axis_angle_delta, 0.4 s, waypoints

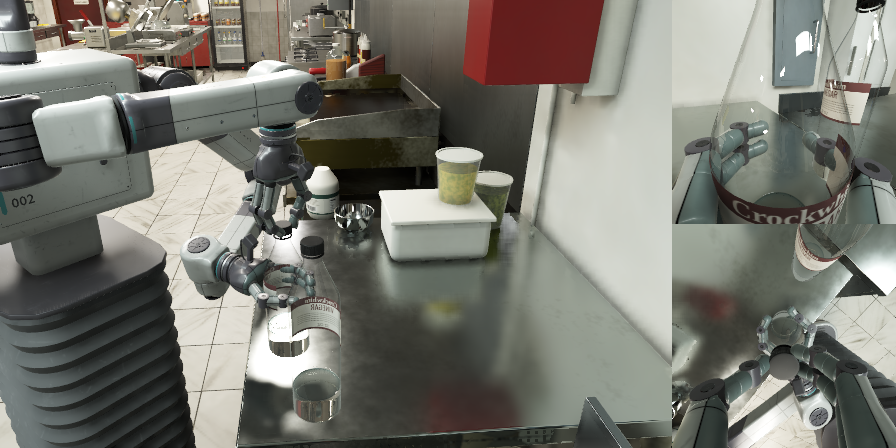R 402 223 264, 0 0 -100, -9 -100 0, 22, tips 0 -22 145, 12 15 146, -12 20 147. L 435 229 134, 98 21 -5, 21 -98 0, 36, tips 0 28 142, 12 -24 144, -12 -25 144. Camera 1015 -336 648, -60 68 -42, 75 66 -1

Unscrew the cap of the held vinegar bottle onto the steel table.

right position: 0.0 0.3 0.2; rotation: 0.01 -0.01 1.00 50.2; gripper: 0.8; thumb: 0.0 3.0 -1.4; index: 0.0 -1.9 -0.8; middle: 0.0 -2.5 -1.0
left position: 0.1 0.1 -0.3; rotation: 0.64 0.77 -0.03 0.2; gripper: 2.1; thumb: 0.0 -2.5 -0.8; index: 0.0 1.8 -0.4; middle: 0.0 1.9 -0.5
